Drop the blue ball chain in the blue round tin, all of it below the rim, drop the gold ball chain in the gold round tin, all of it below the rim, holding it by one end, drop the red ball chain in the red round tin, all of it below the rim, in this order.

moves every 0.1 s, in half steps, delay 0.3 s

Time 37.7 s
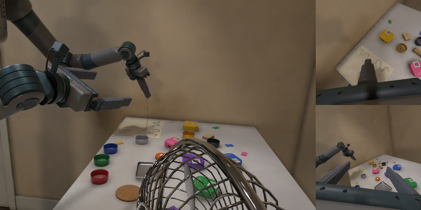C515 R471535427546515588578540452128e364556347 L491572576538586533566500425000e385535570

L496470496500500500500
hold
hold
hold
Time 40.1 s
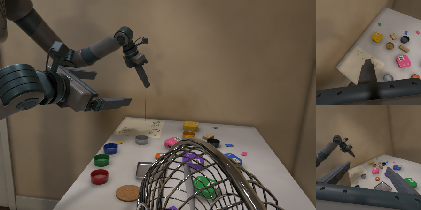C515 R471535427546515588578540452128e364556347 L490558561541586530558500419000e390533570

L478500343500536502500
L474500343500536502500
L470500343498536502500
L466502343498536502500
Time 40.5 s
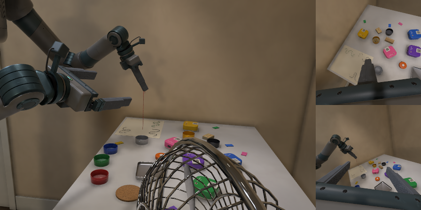C515 R471535427546515588578540452128e364556347 L489559539545587523543501410000e393537564

L462502345498536502500
L460502345498536502500
L456500348500536502500e528518439
L452500348500536502500e530516437
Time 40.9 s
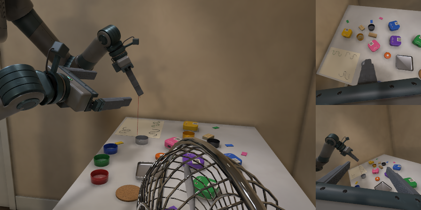C515 R471535427546515588578540452128e364556347 L485559514547587514525502403000e398541555

L448500350500536502500
L444500350498536502500
L442500352498536502500
L441500358498536502500
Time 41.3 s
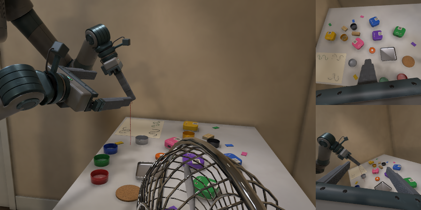C515 R471535427546515588578540452128e364556347 L479559491548587505506502400000e402544545

L441500366498534502500
L445500380498530502500
L450500394498526502500
L459500414500522500500
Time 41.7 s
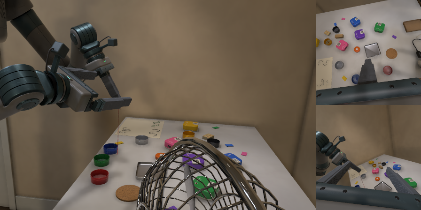C515 R471535427546515588578540452128e364556347 L470560467548588495487502401000e406547533

L465500433500518500500
L474500453
L483500471498508502500
hold
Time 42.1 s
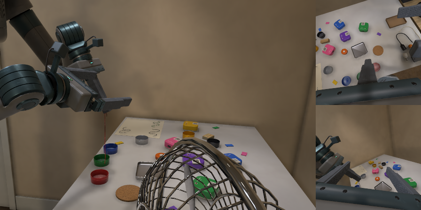C515 R471535427546515588578540452128e364556347 L463560450546588488473501404000e408549523

L494498494
hold
hold
hold
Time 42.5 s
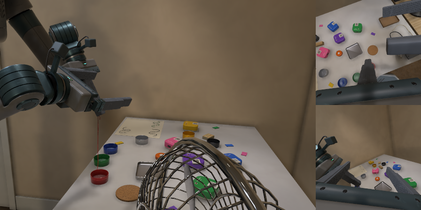C515 R471535427546515588578540452128e364556347 L460560443545588486467501406000e408549519

hold
hold
L496498504
hold
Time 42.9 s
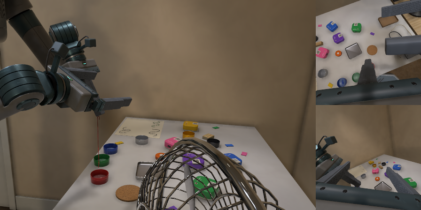C515 R471535427546515588578540452128e364556347 L460560443544588485467501406000e408549519

hold
hold
hold
hold
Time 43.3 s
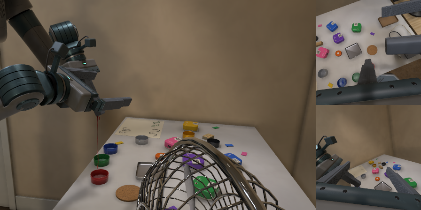C515 R471535427546515588578540452128e364556347 L459560443544588485467501406000e408549519

hold
hold
hold
hold
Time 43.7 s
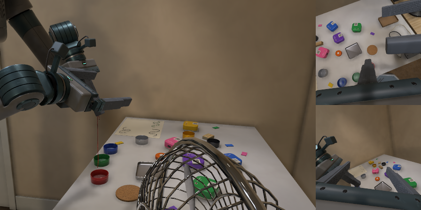C515 R471535427546515588578540452128e364556347 L459560444544588485467501406000e408549519

hold
hold
hold
hold
